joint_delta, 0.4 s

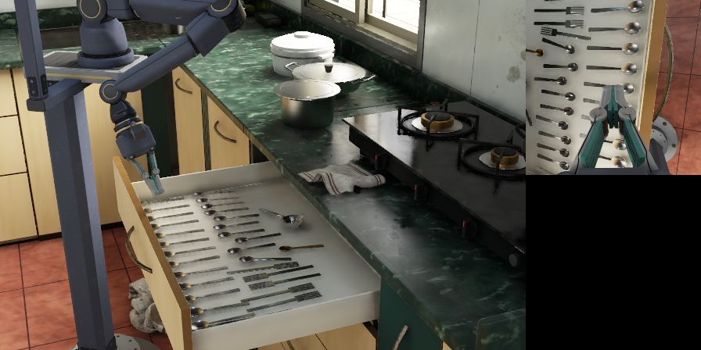R joints 4 87 -46 142 -30 -83 -111, 318 -226 170, 47 -23 -85, -71 -67 -21, 0. Camera 942 -1548 837, -25 88 -41, 96 27 -2

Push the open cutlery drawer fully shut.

R663583442384432488513500
